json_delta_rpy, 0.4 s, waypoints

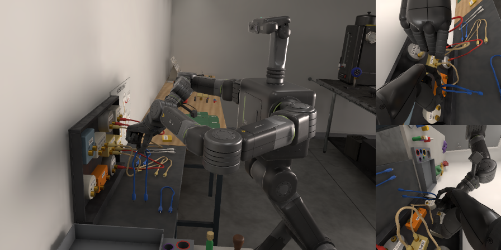R 434 -105 1094, 72 -6 -69, 9 100 0, 10, tips 18 29 106, 18 65 108, 6 43 74, -10 41 66, -21 39 59. L 492 -24 1052, 30 -1 -95, -32 94 -11, 0, tips 19 -38 107, 23 -52 108, 7 -45 63, -10 -43 56, -22 -42 51. Base. Camera 586 1119 1513, -23 -93 -29, -97 22 4

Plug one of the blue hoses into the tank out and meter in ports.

{"right": {"position": {"x": 0.0, "y": 0.5, "z": 0.0}, "rotation": {"roll": -0.1, "pitch": -0.1, "yaw": 0.9}, "grip": 0.11, "thumb": {"thumb_x": -0.1, "thumb_y": -0.8, "thumb_z": 0.3}, "index": {"index_x": -0.1, "index_y": 0.0, "index_z": -0.1}, "middle": {"middle_x": 0.0, "middle_y": 0.0, "middle_z": 0.1}, "ring": {"ring_x": 0.0, "ring_y": 0.0, "ring_z": 0.2}, "little": {"little_x": 0.0, "little_y": 0.4, "little_z": -0.8}}, "left": {"position": {"x": 3.8, "y": 2.7, "z": 0.8}, "rotation": {"roll": -0.1, "pitch": 0.5, "yaw": 1.0}, "thumb": {"thumb_x": 0.0, "thumb_y": -8.9, "thumb_z": -4.9}, "index": {"index_x": -2.3, "index_y": 7.5, "index_z": -5.0}, "middle": {"middle_x": 0.0, "middle_y": 0.3, "middle_z": 0.6}, "ring": {"ring_x": -0.2, "ring_y": -0.4, "ring_z": -0.3}, "little": {"little_x": 0.7, "little_y": 0.1, "little_z": -0.3}}, "base": {"forward": 0.0, "left": -0.4, "turn_left": 0.0}}
